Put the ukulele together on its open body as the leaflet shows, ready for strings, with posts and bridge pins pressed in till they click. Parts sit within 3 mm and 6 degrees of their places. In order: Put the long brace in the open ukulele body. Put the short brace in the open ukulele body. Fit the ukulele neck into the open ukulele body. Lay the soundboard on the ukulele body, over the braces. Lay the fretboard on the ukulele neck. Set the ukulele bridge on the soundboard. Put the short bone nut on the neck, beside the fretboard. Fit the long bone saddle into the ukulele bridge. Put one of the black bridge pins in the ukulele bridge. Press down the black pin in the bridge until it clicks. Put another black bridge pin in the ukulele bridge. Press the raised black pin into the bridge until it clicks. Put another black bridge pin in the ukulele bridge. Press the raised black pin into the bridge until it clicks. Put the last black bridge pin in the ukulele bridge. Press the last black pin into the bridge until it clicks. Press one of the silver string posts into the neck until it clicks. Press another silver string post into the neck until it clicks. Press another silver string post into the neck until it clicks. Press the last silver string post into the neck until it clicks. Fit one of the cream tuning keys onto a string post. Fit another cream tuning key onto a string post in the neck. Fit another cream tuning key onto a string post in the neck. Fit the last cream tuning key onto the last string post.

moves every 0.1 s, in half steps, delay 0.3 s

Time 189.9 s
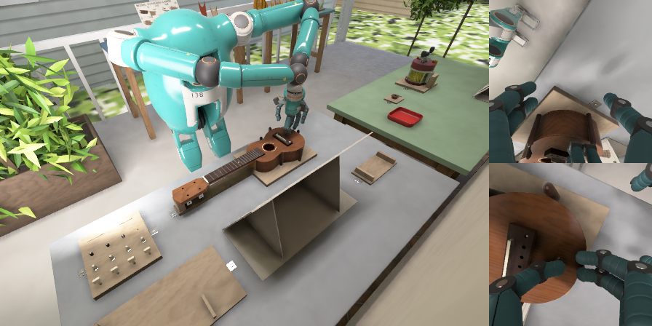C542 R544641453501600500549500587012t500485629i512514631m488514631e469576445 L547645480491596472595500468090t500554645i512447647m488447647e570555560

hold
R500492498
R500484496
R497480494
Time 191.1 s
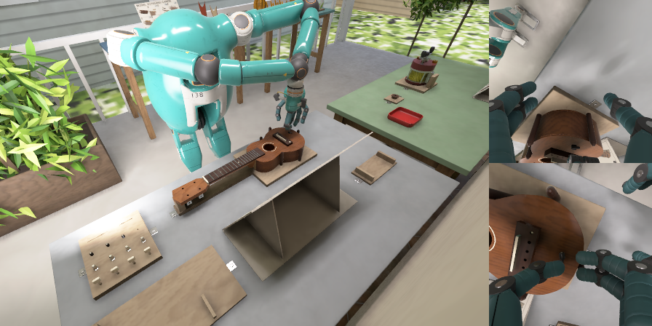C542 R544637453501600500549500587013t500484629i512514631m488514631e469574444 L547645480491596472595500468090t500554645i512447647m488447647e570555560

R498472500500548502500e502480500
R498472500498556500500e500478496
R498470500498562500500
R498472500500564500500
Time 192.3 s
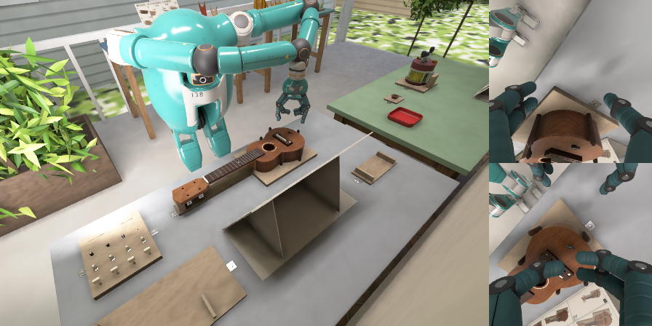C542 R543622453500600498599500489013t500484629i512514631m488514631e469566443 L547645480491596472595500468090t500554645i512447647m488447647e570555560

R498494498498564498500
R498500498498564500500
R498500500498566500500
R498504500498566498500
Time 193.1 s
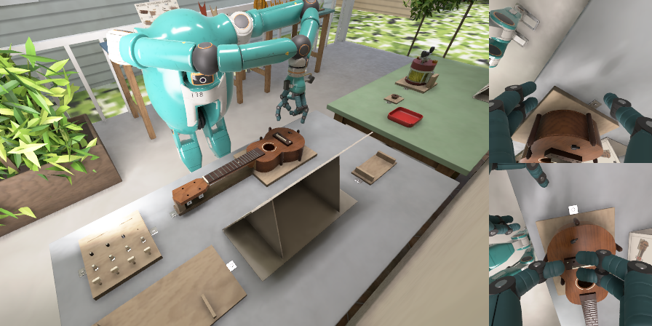C542 R542620452499600496545497411013t500484629i512514631m488514631e469565442 L547645480491596472595500468090t500554645i512447647m488447647e570555560

R498516500498566498500e500506498
R498518500498566496500e500506496
R500520500498564496500e498510498
R498524498498564498500
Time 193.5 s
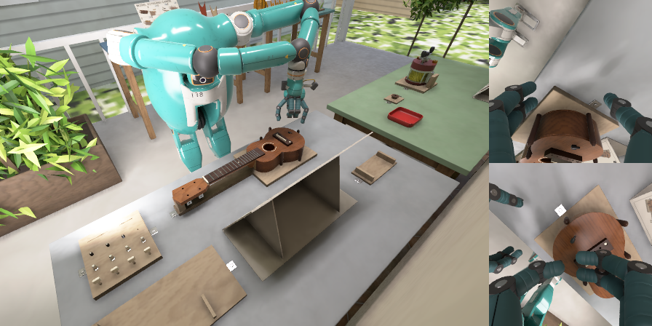C542 R541623452498600496496495400013t500484629i512514631m488514631e469567442 L547645480491596472595500468090t500554645i512447647m488447647e570555560

R498528500498564498500
R500528500496564496500
R498528500498560496500
R498526498498550498500
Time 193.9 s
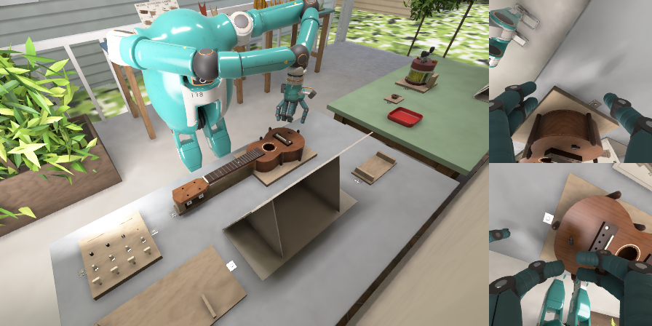C542 R541628452498600495449494414013t500484629i512514631m488514631e469569442 L547646480491596472595500468090t500554645i512447647m488447647e570555560

R500522498498540498500
R500522500498526498500
R500522502500516500500
R500514502
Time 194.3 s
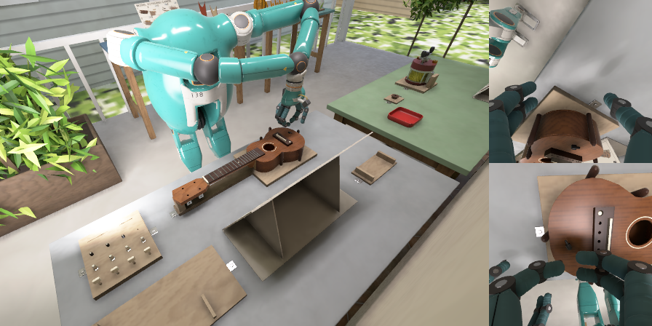C542 R541633452497600494419494442013t500484629i512514631m488514631e469573443 L547645480491596472595500468090t500554645i512447647m488447647e570555560

hold
hold
hold
hold
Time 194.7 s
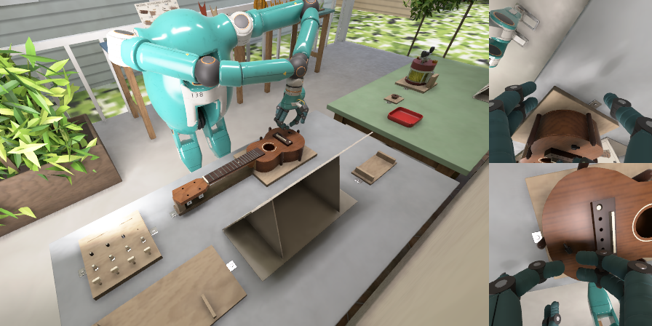C542 R541637452497600494413495451013t500484629i512514631m488514631e469576444 L547645480491596472595500468090t500554645i512447647m488447647e570555560

R500512498
R500522496498498498500
R500522496
R502516496
R500514500
R500512502
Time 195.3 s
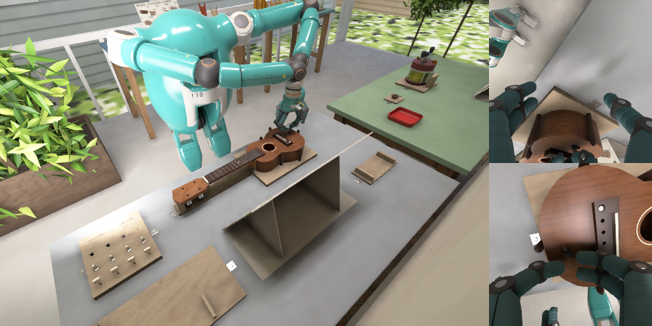C542 R541640452498600493413495450013t500484629i512514631m488514631e469577444 L547645480491596472595500468090t500554645i512447647m488447647e570555560

R500508500
hold
hold
Rt500505500i500495500m500495500
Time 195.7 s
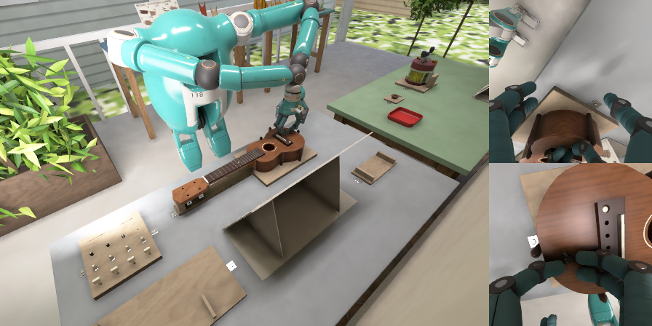C542 R541643451498600493413495451013t500484629i512514631m488514631e468579445 L547645480491596472595500468090t500554645i512447647m488447647e570555560

hold
Rm500495500
Rt500504500i500495500m500495500
Ri500495500m500495500
Rt500503500i500495500m500495500
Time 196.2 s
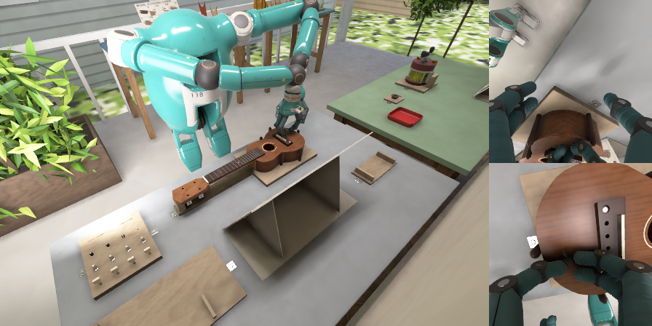C542 R541643451498600493413495451006t500488629i512511630m488511631e468579445 L547645480491596472595500468090t500554645i512447647m488447647e570555560

Rt500500499i500499499m500500499
Rt500502497i500498497m500500498
hold
Rt500504498i500496498m500498499
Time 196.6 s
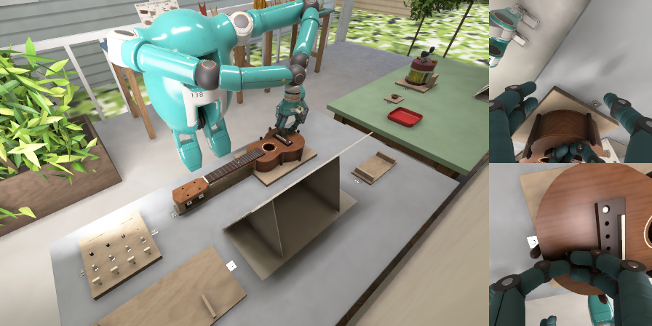C542 R541643451498600493413495450000t500490630i512508632m488506631e468579445 L547645480491596472595500468090t500554645i512447647m488447647e570555560

hold
Rt500503499
hold
R500494500
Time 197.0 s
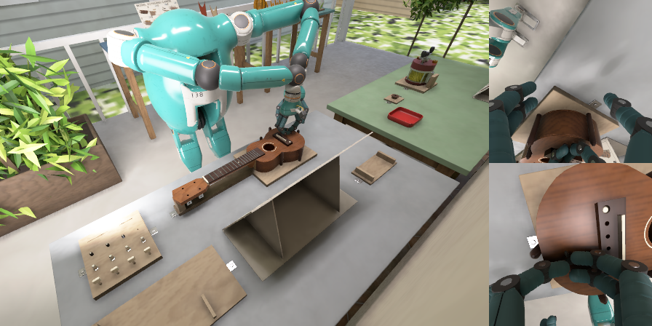C542 R541643451498600493413495450000t500490629i512508630m488505629e468579445 L547645480491596472595500468090t500554645i512447647m488447647e570555560

R500484500
R494470497500496500500e496478480
R485456490500490500500e487474459
R473448477500478496500
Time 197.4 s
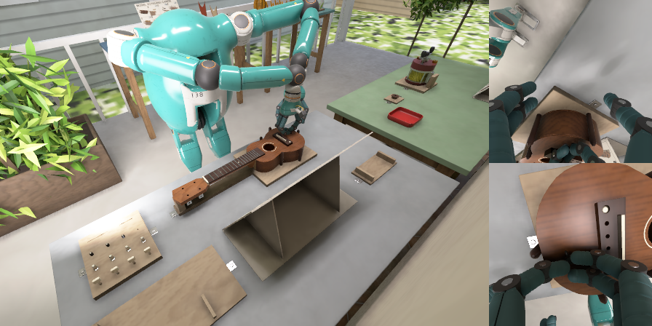C542 R541643451498600493413495450000t500491629i512508631m488504629e468579445 L547645480491596472595500468090t500554645i512447647m488447647e570555560

R460450468499458492500
R447450456497444490500
R434452447493438491500
R425460442491436491500
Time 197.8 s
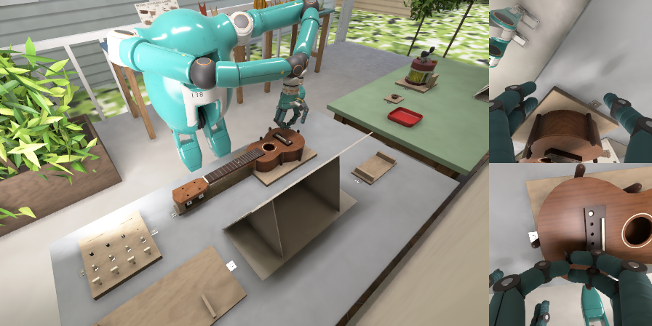C542 R538634449500600493418496443000t500491629i512508631m488504629e465574435 L547646480491596472595500468090t500554645i512447647m488447647e570555560

R425468442489436493500e412480416
R427474442487436493500
R425476440487436493500
R420482437485436494500
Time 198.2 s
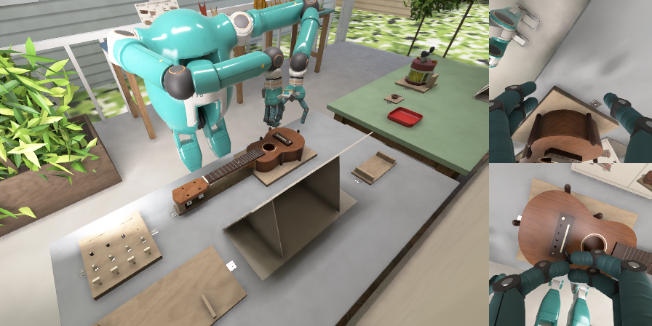C542 R524623438512599489451497413000t500491629i512508631m488504629e449571413 L547645480491596472595500468090t500554645i512447647m488447647e570555560

R418486433481436492500
R416488431479438492500e376486458
R414492431479440494500e370484469
R413496429477440495500e365488481
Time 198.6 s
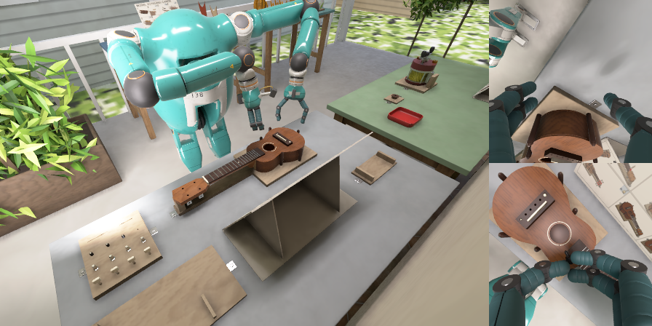C542 R508618424524596487497487401000t500491629i512508631m488504629e427568398 L547645480491596472595500468090t500554645i512447647m488447647e570555560

R411500428475438495500e360490494
R411504428471440495500e360488506
R411506428469442493500e361486520
R411510428467442494500e367482533
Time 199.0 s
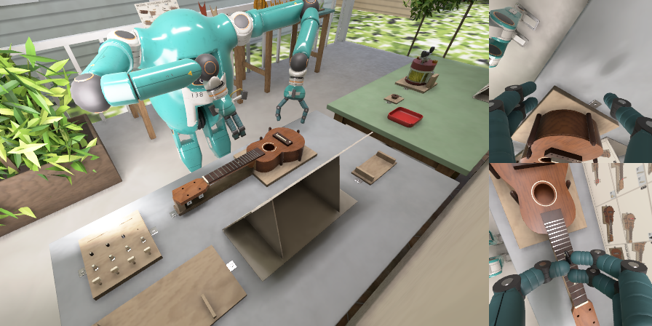C542 R489616409536592485540470414000t500491629i512508631m488504629e398566391 L547645480491596472595500468090t500554645i512447647m488447647e570555560

R411514428467442496500
R411518428465444496500
R413524429463446496500
R418526435461448496500
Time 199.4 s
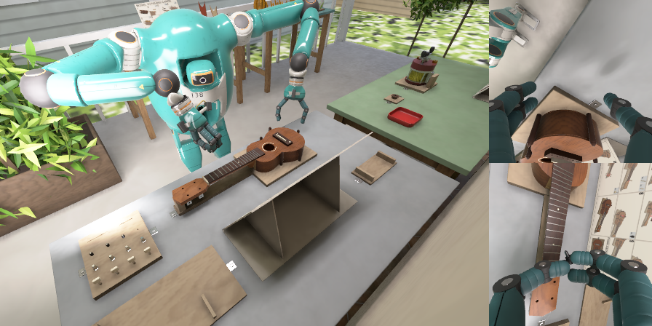C542 R469617393547586482570451449000t500491629i512508631m488504629e368562395 L547645480491596472595500468090t500554645i512447647m488447647e570555560

R427526440463452496500
R433526445465456496500
R442526452466462498500
R447524458466464498500
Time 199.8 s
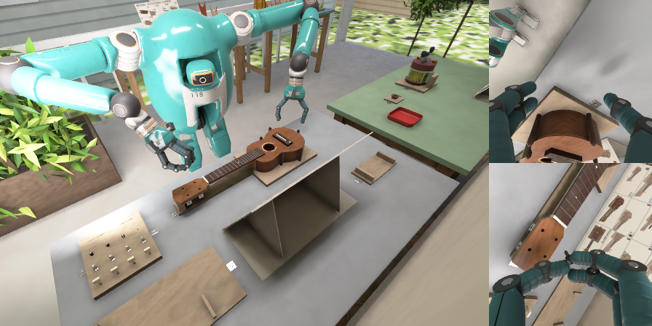C542 R451622378557580481581441495000t500491629i512508631m488504629e347558406 L547645480491596472595500468090t500554645i512447647m488447647e570555560

R449526462468466498500
R451530459468468498500
R451532459468468500500e480538514
R453534461466468500500e480558514
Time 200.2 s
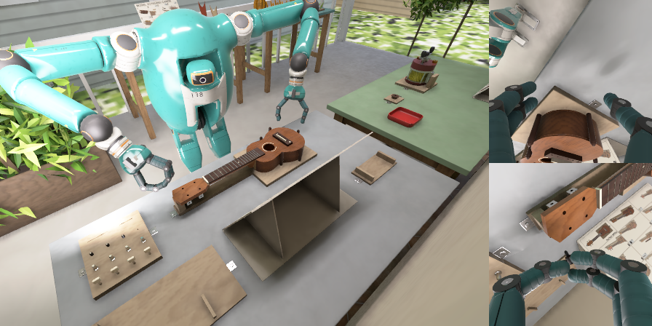C542 R438627367565573480575443534000t500491629i512508631m488504629e339556412 L547645480491596472595500468090t500554645i512447647m488447647e570555560

R451544461462468498500e476576521
R449550460460466499500e480590522
R454554467466472498500e490586519
R467552474474480499500
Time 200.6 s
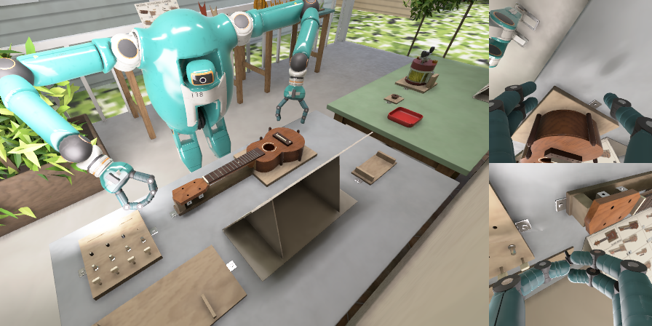C542 R427634358571567479563454563000t500491629i512508631m488504629e335564416 L547645480491596472595500468090t500554645i512447647m488447647e570555560

R480542482482488500500t500503499i500495497
R489534491492494501500
R496520496496498500500
hold
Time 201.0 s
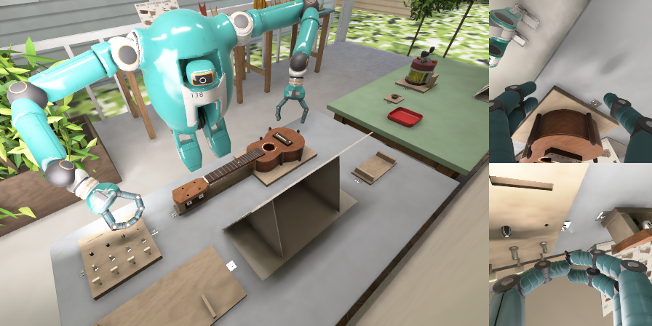C542 R418645350576561478547472584000t500491629i512508631m488504629e332582420 L547645480491596472595500468090t500554645i512447647m488447647e570555560

hold
hold
R500506502
R500514502
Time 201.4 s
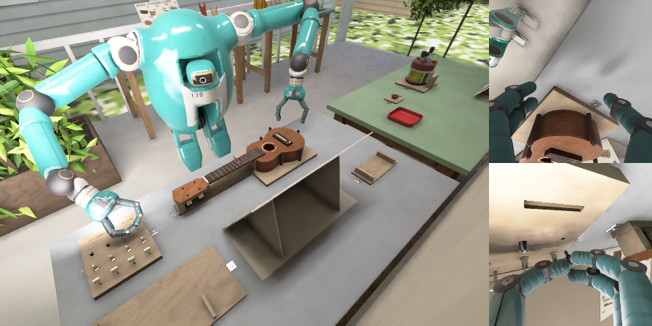C542 R416650349577560477544476586000t500491630i512508631m488504629e333588421 L547645480491596472595500468090t500554645i512447647m488447647e570555560

R500516502
R500514502502498500500
R498510502
R498506500500500500500
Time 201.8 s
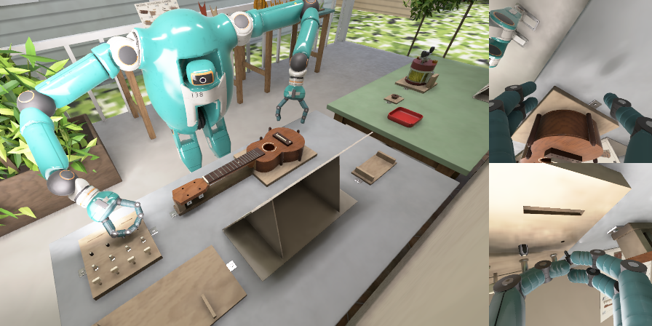C542 R416651349577560477544476586000t500491630i512508631m488504629e333588421 L547645480491596472595500468090t500554645i512447647m488447647e570555560

R496504500
R494502501
R494500501
R494502501
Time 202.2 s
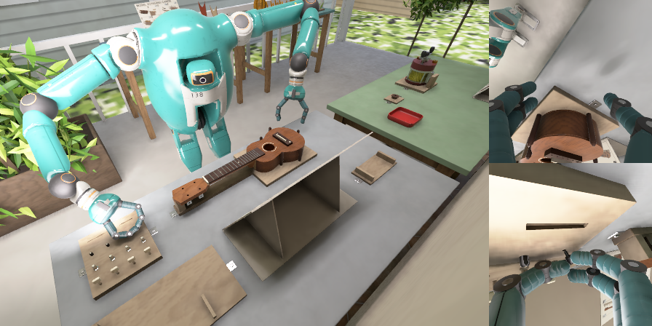C542 R416653349577560478544475587000t500491630i512508631m488504629e334590421 L547645480491596472595500468090t500554645i512447647m488447647e570555560

R494504501
R494504501
hold
Rt500502499i500496498
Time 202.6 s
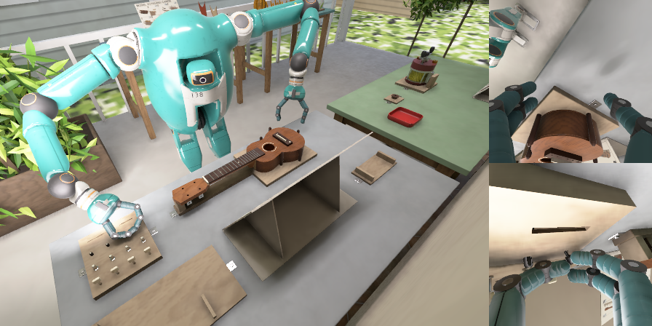C542 R415653349577560478544475586000t500491630i512508631m488504629e333590421 L547645480491596472595500468090t500554645i512447647m488447647e570555560

Rt500501500i500499499
Rt500499500i500501500m500501500
Rt500497500i500502500m500502500
Rt500496500i500504500m500504500
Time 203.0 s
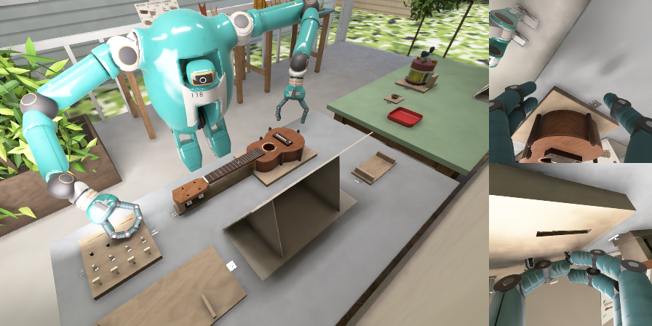C542 R414654349577560478544476587000t500491630i512508631m488504629e333591422 L547645480491596472595500468090t500554645i512447647m488447647e570555560

Rt500495500i500505500m500505500
Rt500493501m500508501
Rt500494500
Rt500495500
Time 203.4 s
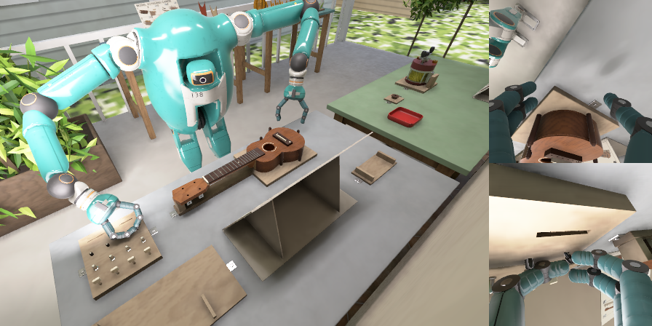C542 R414654350577560478544476587002t500489630i512510631m488505629e333591422 L547646480491596472595500468090t500554645i512447647m488447647e570555560

Rm500502501
hold
Rm500501501
Rt500501500
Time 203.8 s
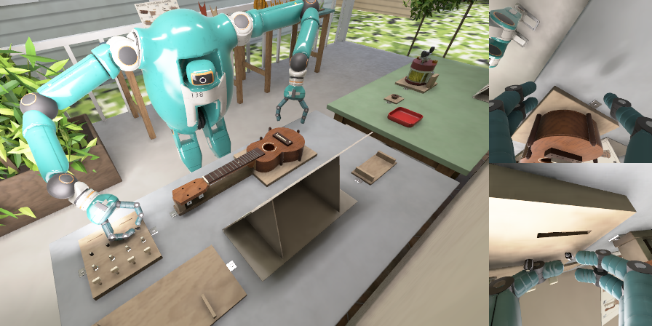C542 R414654349577560478544476587014t500483630i512514631m488513630e333591422 L547645480491596472595500468090t500554645i512447647m488447647e570555560

hold
Rt500502500
hold
Rt500502500
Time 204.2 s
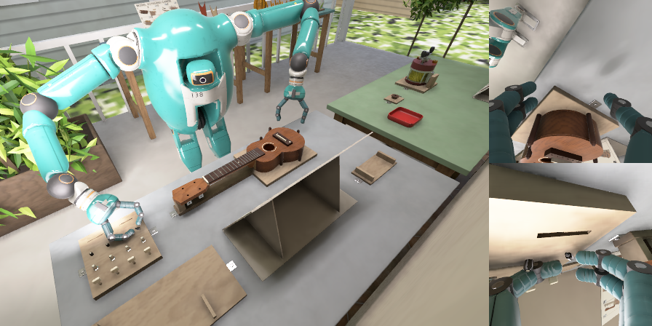C542 R414654350577560478544476587015t500481630i512514631m488514631e333591422 L547645480491596472595500468090t500554645i512447647m488447647e570555560

hold
hold
hold
hold
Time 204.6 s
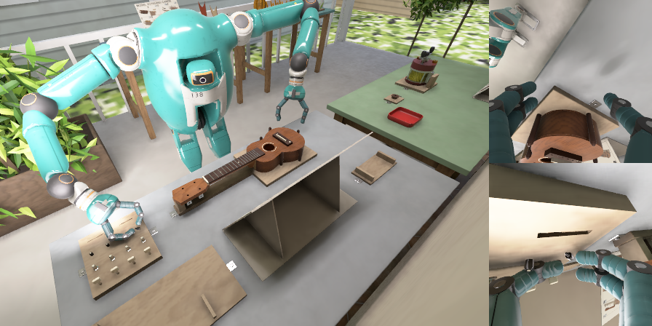C542 R414654349577560478544476587014t500483630i512514631m488514631e333591422 L547645480491596472595500468090t500554645i512447647m488447647e570555560

hold
R500492500502500504500
R502484500505502511500
R504486500509502527500
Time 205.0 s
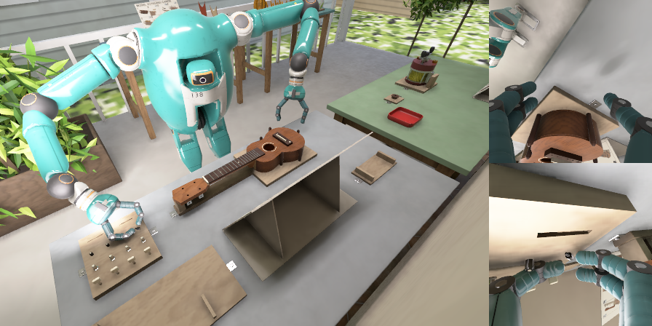C542 R414654349577560478544476587013t500484629i512514631m488514631e333591422 L547645480491596472595500468090t500554645i512447647m488447647e570555560

R506492499515504541500
R506494499520506550500
R506496499523506558500
R506496495521508562500
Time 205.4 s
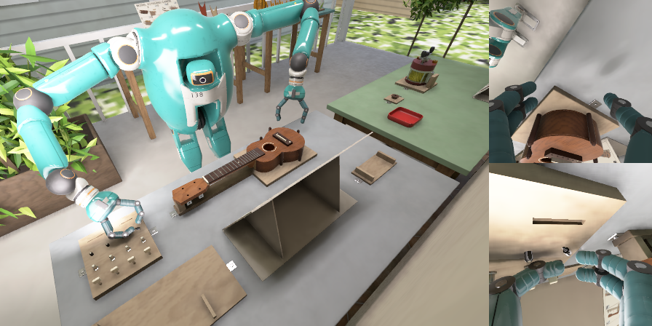C542 R415652350570569480547477585013t500484629i512514631m488514631e334583418 L547645480491596472595500468090t500554645i512447647m488447647e570555560

R506496495519510560500
R506496497516508551500
R506498499513506541500
R504500500509504529500
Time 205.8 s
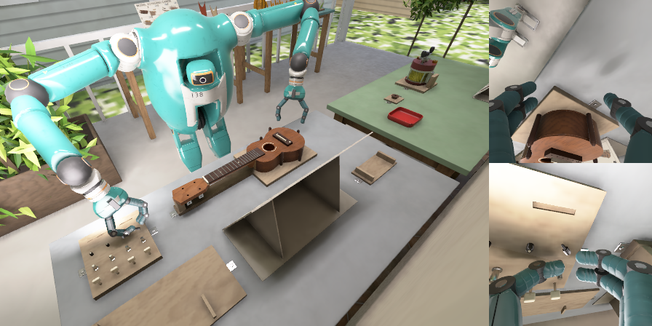C542 R415652350535593490559486580013t500484629i512514631m488514631e345574407 L547645480491596473595500468090t500554645i512447647m488447647e570555560

R504500500506504519500
R502502500503502510500
hold
R500500502
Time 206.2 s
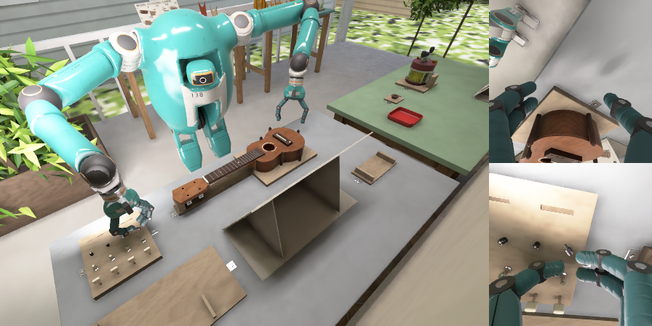C542 R415651349505600498565499576013t500484629i512514631m488514631e359576399 L547645480491596472595500468090t500554645i512447647m488447647e570555560

hold
R500502500
R500512500
R500520500
R500520500
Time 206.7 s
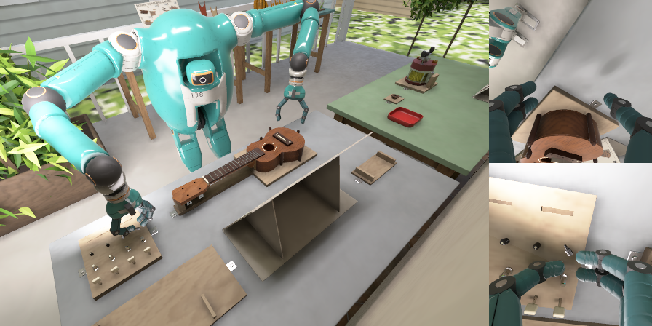C542 R415651349500600499566500575013t500484629i512514631m488514631e361576398 L547645480491596472595500468090t500554645i512447647m488447647e570555560

R500516500
R500512500
R500510500
R500506500
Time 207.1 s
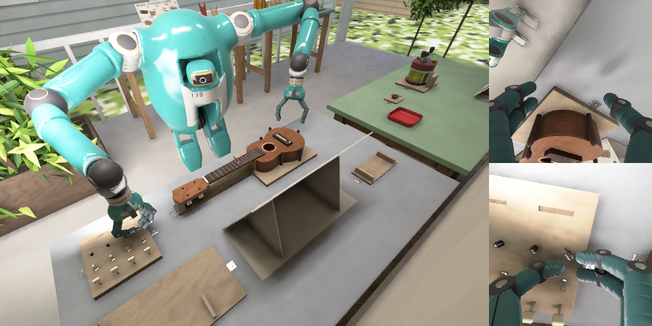C542 R415654349500600499566500575013t500484629i512514631m488514631e361578398 L547645480491596472595500468090t500554645i512447647m488447647e570555560

hold
Rt500504500i500495500m500496500
Rt500505500i500494500m500495500
Rm500495500
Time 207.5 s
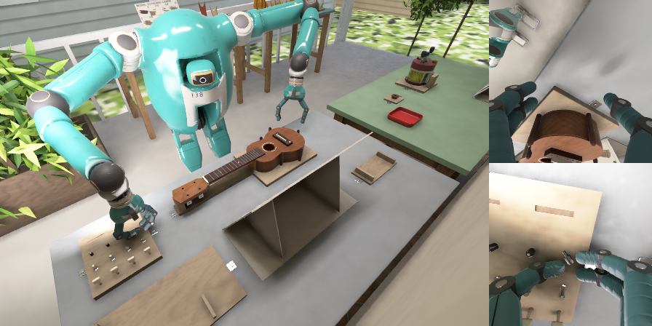C542 R415657349500600499566500575013t500484629i512514631m488514631e362579398 L547645480491596472595500468090t500554645i512447647m488447647e570555560

Rt500504500i500494499m500495500
Rt500504500i500495499m500495500
Rt500499500i500499500m500498500
Rt500501498i500499499m500499499
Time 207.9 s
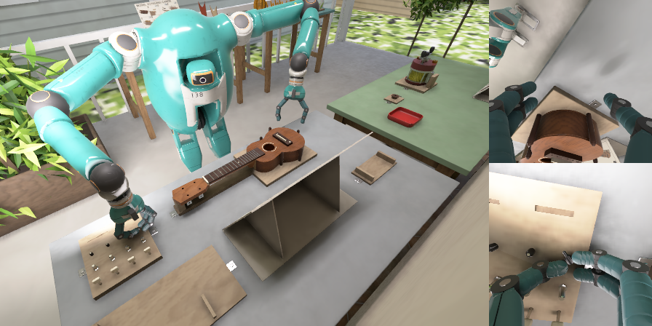C542 R415657349500600499566500575004t500489629i512509631m488510631e362579398 L547645480491596472595500468090t500554645i512447647m488447647e570555560

Rt500502497i500498498m500499498
hold
Rt500503498i500497498m500498499
Rt500503499i500496499m500499500
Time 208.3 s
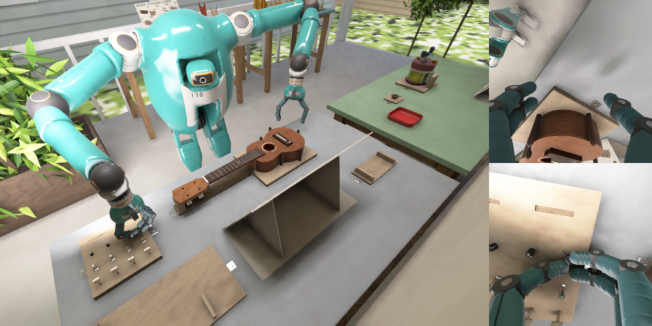C542 R415657349500600499566500575001t500489630i512507631m488506631e362579398 L547645480491596472595500468090t500554645i512447647m488447647e570555560

hold
hold
R500492500
R500482500500500498500
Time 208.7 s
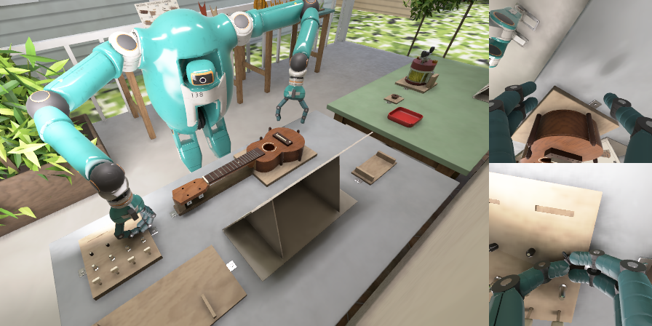C542 R415657349500600499566500575000t500490629i512507630m488505629e362579398 L547645480491596472595500468090t500554645i512447647m488447647e570555560

R500482500497498488500
R498490502493496477500e460484517
R498494504490494465500
R498492502487494453500
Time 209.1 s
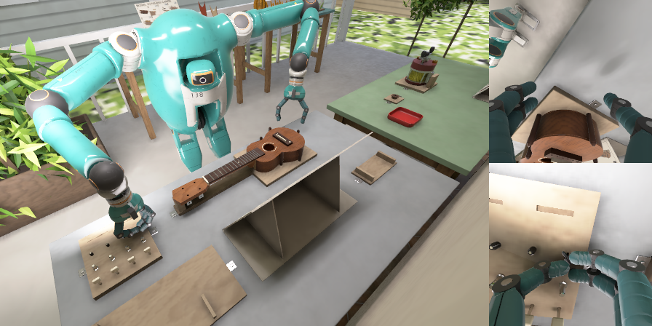C542 R415655349501600499566500575000t500490629i512507631m488504629e361578399 L547645480491596472595500468090t500554645i512447647m488447647e570555560

R496494504484492446500
R498492504481492444500
R498494502481494444500
R498496500482494448500
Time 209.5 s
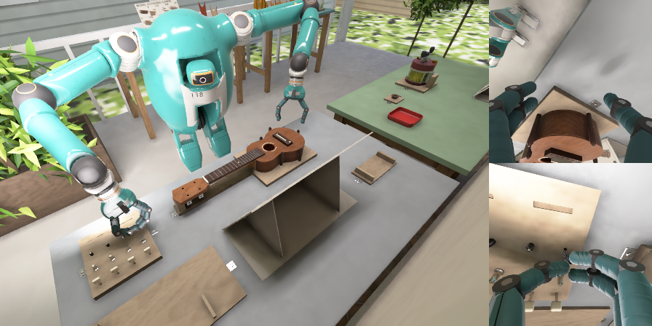C542 R416653350526596492562490578000t500490629i512507631m488504629e349575404 L547645480491596472595500468090t500554645i512447647m488447647e570555560

R498500498483496458500
R498502500486498465500
R498502500489498475500
R498504500492498485500
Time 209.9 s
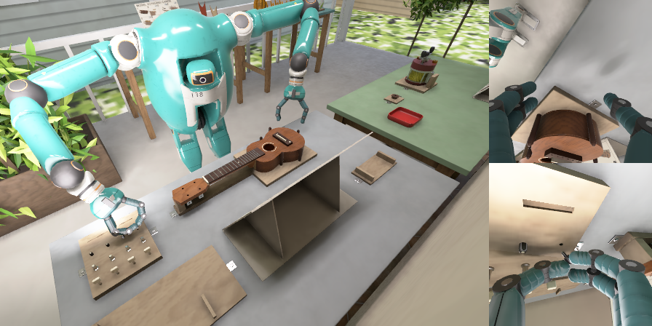C542 R416651350563576483550478584000t500490629i512507631m488504629e337578414 L547645480491596472595500468090t500554645i512447647m488447647e570555560

R500502500497498492500e499512506
R502502502
hold
hold
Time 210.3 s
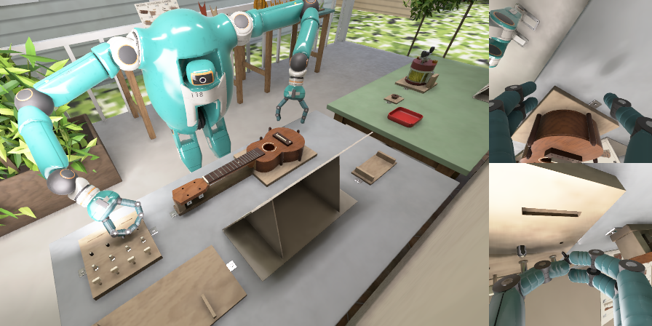C542 R416651350576561478544476586000t500490629i512507631m488504629e333587420 L547645480491596472595500468090t500554645i512447647m488447647e570555560

R500506502
R500512502498502500500
R500512502
R502508502
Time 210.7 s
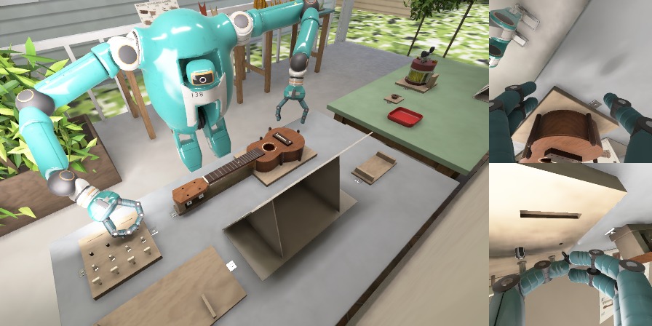C542 R416651350577560479543475587000t500490629i512507631m488504629e333587420 L547646480491596472595500468090t500554645i512447647m488447647e570555560

R502508500
R500508500
hold
hold
